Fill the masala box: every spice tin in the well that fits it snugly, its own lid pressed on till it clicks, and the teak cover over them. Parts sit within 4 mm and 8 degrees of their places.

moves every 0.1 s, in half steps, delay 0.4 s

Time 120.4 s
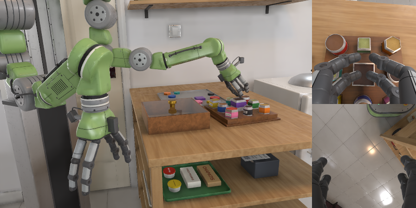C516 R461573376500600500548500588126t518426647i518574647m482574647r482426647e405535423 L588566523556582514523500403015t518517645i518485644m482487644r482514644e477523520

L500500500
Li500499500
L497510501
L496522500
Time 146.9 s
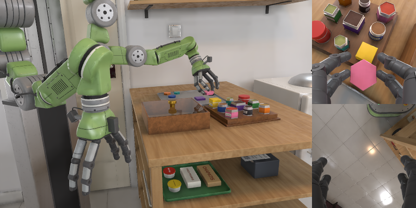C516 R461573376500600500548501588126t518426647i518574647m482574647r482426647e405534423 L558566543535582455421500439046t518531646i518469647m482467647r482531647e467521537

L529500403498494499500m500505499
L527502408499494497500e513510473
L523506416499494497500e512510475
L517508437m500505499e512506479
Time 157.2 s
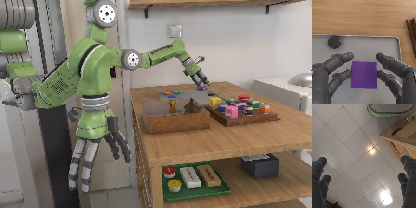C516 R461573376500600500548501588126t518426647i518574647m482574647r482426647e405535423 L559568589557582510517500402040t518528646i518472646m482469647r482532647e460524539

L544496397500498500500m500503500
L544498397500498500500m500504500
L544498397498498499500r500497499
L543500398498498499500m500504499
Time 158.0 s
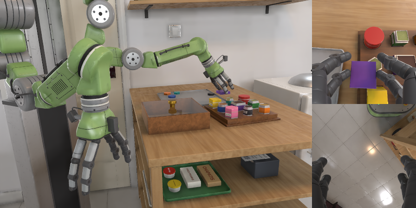C516 R461573376500600500548500588126t518426647i518574647m482574647r482426647e405535423 L578565545556582512521500402045t518531646i518469647m482468647r482531647e467522527

L509504478m500505499r500496499
L501500494
hold
hold
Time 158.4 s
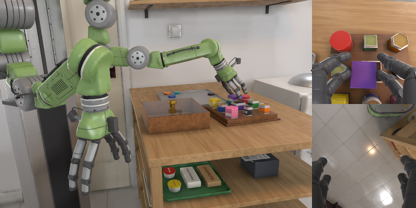C516 R461573376500600500548500588126t518426647i518574647m482574647r482426647e405535423 L587567526556582513522501403045t518531646i518469647m482468647r482531647e475521521

Lm500505499
hold
L499506502r500495499
L503514504499498497500
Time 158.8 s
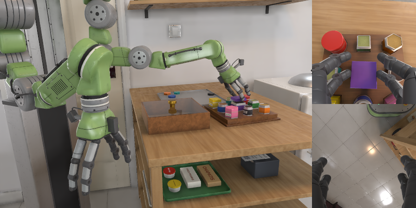C516 R461573376500600500548500588126t518426647i518574647m482574647r482426647e405535423 L588568523556582513523500403045t518531646i518469647m482469647r482531646e476521520

L501516503
L499514502
L497514501
L497512501t500503500i500497500m500503499r500497500
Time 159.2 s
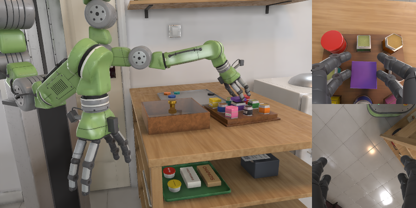C516 R461573376500600500548500588126t518426647i518574647m482574647r482426647e405535423 L588569523556582513523500403045t518531646i518469647m482469647r482531646e476521520

Lt500508500i500492500m500496499r500504500
Lt500509500i500491500m500493499r500507500
Lm500492500r500508500
hold
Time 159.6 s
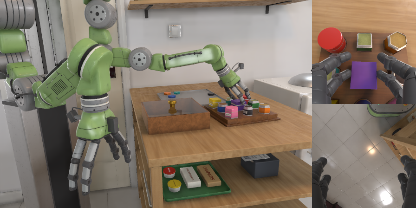C516 R461573376500600500548500588126t518426647i518574647m482574647r482426647e405535423 L589572524556582513523500403045t518531646i518469647m482469646r482532646e476522520

L498498499
hold
L497488501
L497476501t500498500i500502500m500502501r500498500
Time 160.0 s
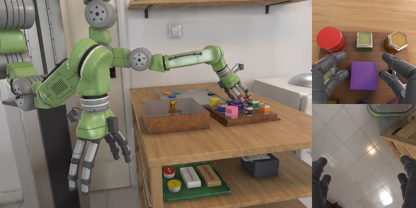C516 R461573376500600500548500588126t518426647i518574647m482574647r482426647e405535423 L589573524556582513523500403063t518540646i518461647m482462646r482538646e476523520

L498470499t500492500i500508500m500508501r500492500
L498474499t500488500i500512500m500512500r500488500
L497484501t500488500i500512500m500512500r500488500
Lt500489500i500512500m500512500r500488500
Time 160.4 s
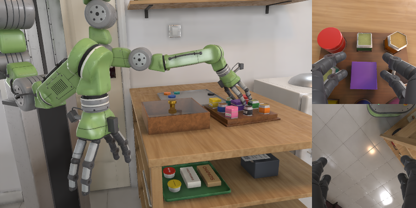C516 R461573376500600500548500588126t518426647i518574647m482574647r482426647e405535423 L589572524556582513523500403064t518540646i518460647m482461646r482540646e476523520

Lt500492498i500513497m500513497r500488497
Lt500499500i500501500m500501500r500499500
Lt500498499i500503499m500504499r500497499
Lt500485495i500520493m500520493r500480493
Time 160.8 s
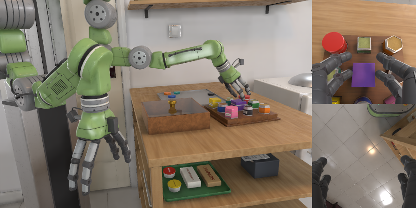C516 R461573376500600500548500588126t518426647i518574647m482574647r482426647e405535423 L589567524556581513523500403039t518527647i518472647m482472647r482528647e476521520

Lt500500501i500500501m500500501r500500501
Lt500497500i500505499m500505499r500495499
L498500499t500507503i500489504m500489504r500510504
L496508498
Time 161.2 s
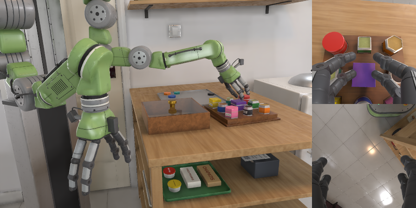C516 R461573376500600500548500588126t518426647i518574647m482574647r482426647e405535423 L589568524556582513523500403029t518523646i518478646m482478646r482522646e476521520

L495518497
L495524497
L496528500
L496536500501500503500m500498500r500502501
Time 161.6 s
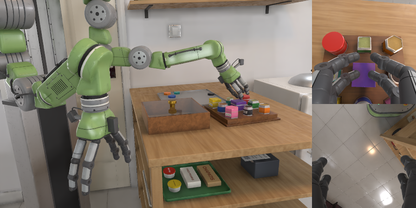C516 R461573376500600500548500588126t518426647i518574647m482574647r482426647e405535423 L589568523556582513523500403020t518519646i518483646m482483646r482517645e476521520

L496542500m500498501r500503501
L496544500
Lr500504502
Lm500499502r500505502
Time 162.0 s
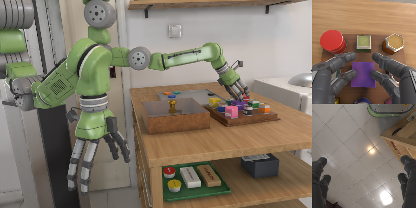C516 R461573376500600500548500588126t518426647i518574647m482574647r482426647e405535423 L588570523557581513523500403026t518521646i518479647m482480646r482520646e476522520

Lr500505503
L495542502m500499503r500506503
L495522502
L496502503t500503500i500497500m500496503r500509503
L499490502t500509500i500492500m500488502r500516502
L498480504t500509500i500491500m500484501r500519502
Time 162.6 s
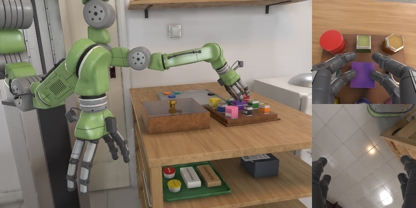C516 R461573376500600500548500588126t518426647i518574647m482574647r482426647e405535423 L589570523558580514523500403027t518521646i518478647m482479645r482519645e476522520

L493472519m500488500r500514500
L490472539m500497499r500501499
L486482569498498499500m500502499r500495499
L487488591m500503499r500494499
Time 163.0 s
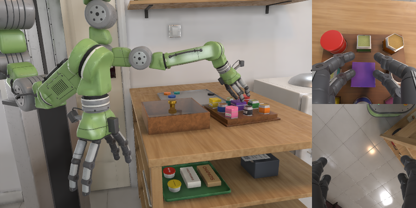C516 R462573376499600500548500588126t518426647i518574647m482574647r482426647e405535423 L589569523556582514523501403037t518527647i518474647m482473648r482529648e477521520

L487496605500498500500
L487496609
L484496610
L482498609500498500500
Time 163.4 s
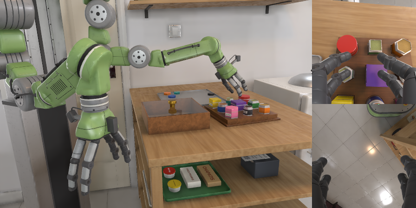C516 R461573376500600500548500588126t518426647i518574647m482574647r482426647e405535423 L587564534556582514524500403045t518531647i518469647m482467647r482534647e475520523

L483498608
L483498608502496501500
L485498608
L485500608
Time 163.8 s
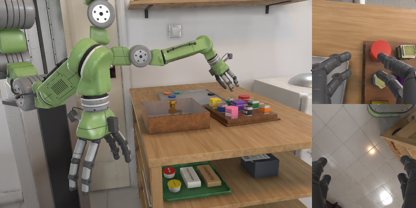C516 R461573376500600500548500588126t518426647i518574647m482574647r482426647e405535423 L584564557556582514525500403046t518531647i518469647m482468647r482532647e474520530

L483502608501498498500
L483508608
L482520605
L485530599500498500500
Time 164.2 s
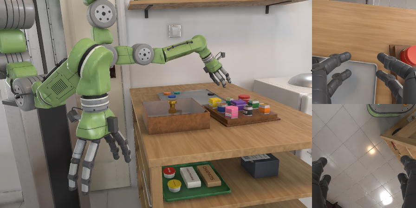C516 R461573376500600500548500588126t518426647i518574647m482574647r482426647e405535423 L582564577555582515526500404046t518531647i518469647m482468647r482532647e476519539

L486544589
L487552576
L489550555503498499500
L493536532
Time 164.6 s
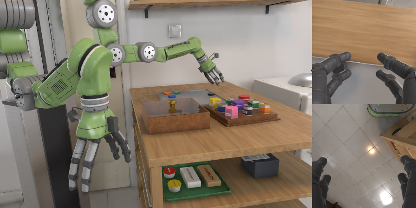C516 R461573376500600500548500588126t518426647i518574647m482574647r482426647e405535423 L579566601555582515527500404046t518531647i518469647m482468647r482532647e479518549

L496520513
hold
L498498499
hold
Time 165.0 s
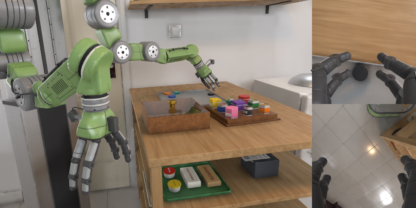C516 R461573376500600500548500588126t518426647i518574647m482574647r482426647e405535423 L576578618555582516528500404046t518531647i518469647m482468647r482532647e482518559

L498500499
L498510499500498500500
L496522498
L496526498
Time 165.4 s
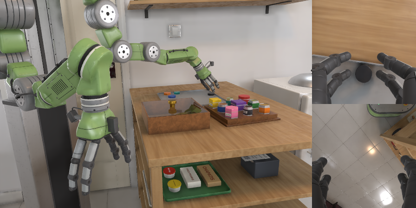C516 R461573376500600500548500588126t518426647i518574647m482574647r482426647e405535423 L576580619555582517528500404046t518531647i518469647m482468647r482532647e483518560

L498524499
L498514499
hold
Lt500498500i500503500m500502500r500498500
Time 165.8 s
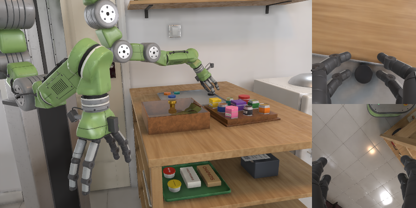C516 R461573376500600500548500588126t518426647i518574647m482574647r482426647e405535423 L576583619555582517529500404046t518531647i518469647m482468647r482532647e483519560

Lt500495500i500506500m500505500r500495500
hold
Lt500495500i500506500m500505500
Lt500496500m500505500r500495500
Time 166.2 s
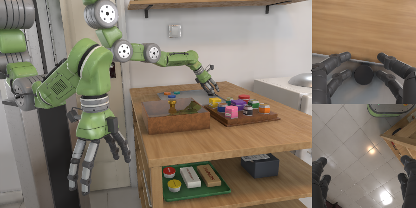C516 R461573376500600500548500588126t518426647i518574647m482574647r482426647e405535423 L577585620555581517529500404046t518531647i518469647m482469647r482531646e483520561

Lm500505500
Lr500495500
Lt500498499i500504499m500503499r500497499
L496502498t500494498i500510497m500510497r500491498
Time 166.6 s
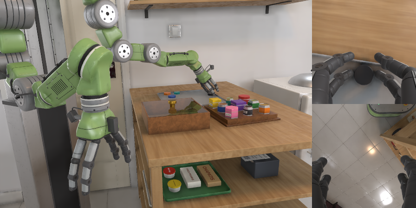C516 R461573376500600500548500588126t518426647i518574647m482574647r482426647e405535423 L577585619555581517529500404033t518525647i518476647m482472647r482528646e483520561

L496484498t500490497i500516495m500516495r500485496
L496460498t500490497i500515495m500518495r500483495
L497428492t500506502i500492502m500502500r500497500
L497408483t500509503m500502501r500496501
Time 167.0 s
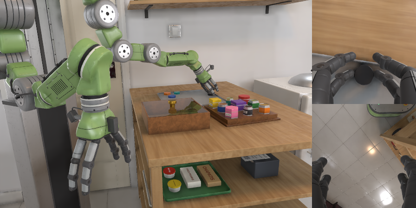C516 R461573376500600500548500588126t518426647i518574647m482574647r482426647e405535423 L577585620555582517529500404027t518522646i518479646m482474647r482527646e483520561

L503412457
L508428428m500504500r500494500
L512454408m500505499r500494499
L514470398
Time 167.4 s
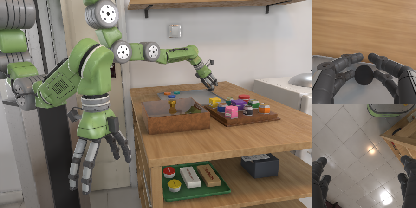C516 R461573376500600500548501588126t518426647i518574647m482574647r482426647e405535423 L576575619555582517529500404014t518517645i518487644m482475647r482526647e482518559

L514484393m500507498r500494498
L511492394r500493498
L511496394m500508498
L514496393m500508498r500492498
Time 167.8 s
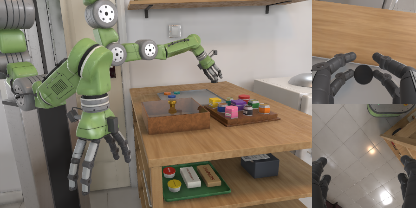C516 R461573376500600500548501588126t518426647i518574647m482574647r482426647e405535423 L578563606555582517529501404028t518522647i518478646m482474648r482525648e480515551

L514498393
L513498395m500509497
L511500394r500491497
L511498394m500510497
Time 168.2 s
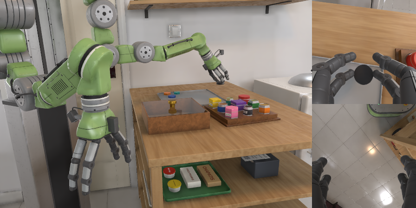C516 R461573376500600500548501588126t518426647i518574647m482574647r482426647e405535423 L582561580555582517529501404028t518522647i518478646m482474647r482525647e477517540

L511498394
L514498393m500511497r500490497
L514500393
L513500395m500512497
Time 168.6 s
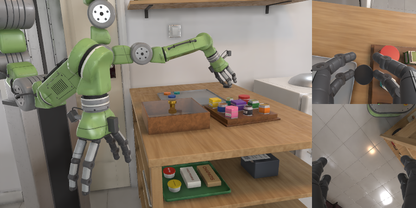C516 R461573376500600500548501588126t518426647i518574647m482574647r482426647e405535423 L585561560555582517529501404028t518522647i518478646m482475647r482525647e475518532

L513506395r500489497
L512510397
L510518402m500513496
L511522410498502499500r500488497
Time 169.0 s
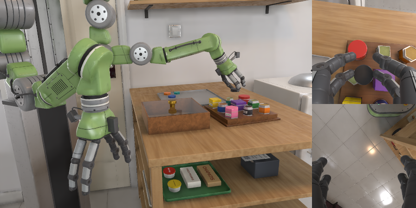C516 R461573376500600500548500588126t518426647i518574647m482574647r482426647e405535423 L588561535555582517529501404028t518522647i518478646m482475647r482525647e477517524

L507524430m500514496
L504518455
L500510478m500514496r500487496
L499502493m500515496
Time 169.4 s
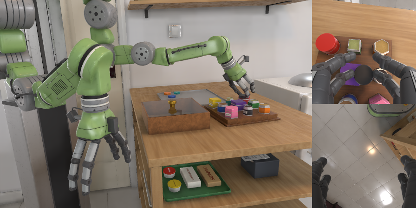C516 R461573376500600500548500588126t518426647i518574647m482574647r482426647e405535423 L591564513555582517529501404028t518522647i518478646m482475647r482525647e480517516

Lr500486496
hold
Lm500516496
L499508502r500485496
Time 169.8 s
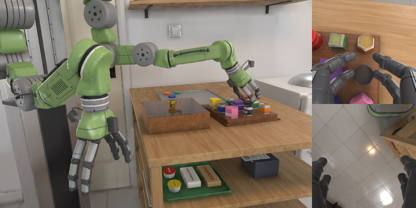C516 R461573376500600500548500588126t518426647i518574647m482574647r482426647e405535423 L593568504555582517529500404028t518522647i518478646m482475647r482525647e483517512

L503516504
L501518503m500517495
L499514502500502500500r500484495
L497510501500512500500
